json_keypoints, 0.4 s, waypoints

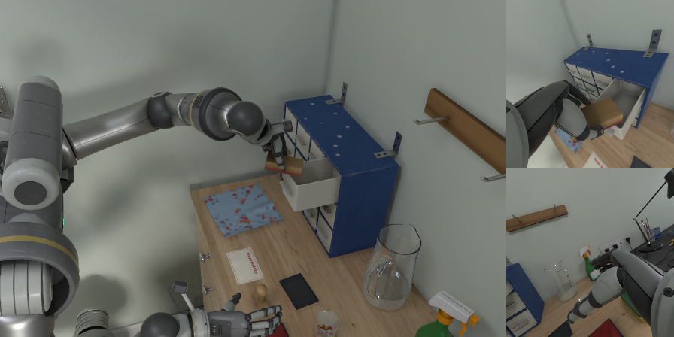R 569 -250 1011, 79 52 -33, 60 -76 23, 81, tips 13 -10 103, 18 89 104, 3 90 105, -11 90 102, -24 88 86. L 732 32 1142, 32 -20 -92, -46 -89 3, 25, tips 12 -14 104, 12 -65 105, 5 -38 53, -9 -36 47, -18 -35 43. Camera 373 -795 1792, 25 76 -60, 95 -31 1
{"right": {"points": [475.0, -313.1, 1050.6, 539.1, -212.0, 999.6, 599.8, -288.7, 1023.0], "thumb": [12.5, -10.4, 103.3], "index": [17.7, 89.0, 104.3], "middle": [3.3, 89.6, 105.3], "ring": [-10.5, 89.9, 102.2], "little": [-23.7, 87.8, 85.8]}, "left": {"points": [693.3, 56.8, 1253.2, 721.5, 12.4, 1143.0, 742.4, 52.6, 1141.4], "thumb": [12.0, -13.6, 104.5], "index": [11.7, -65.2, 105.0], "middle": [5.3, -37.8, 52.5], "ring": [-8.7, -35.8, 47.0], "little": [-18.4, -34.9, 42.7]}}

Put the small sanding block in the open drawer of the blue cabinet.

{"right": {"points": [474.9, -313.1, 1051.2, 538.9, -212.0, 1000.3, 599.7, -288.7, 1023.7]}, "left": {"points": [750.7, 45.6, 1258.9, 784.7, 15.5, 1146.8, 796.2, 43.6, 1146.9], "thumb": [12.9, -37.5, 98.5], "index": [14.8, -43.0, 99.3], "ring": [-9.0, -35.3, 46.8], "little": [-18.1, -34.9, 42.6]}}
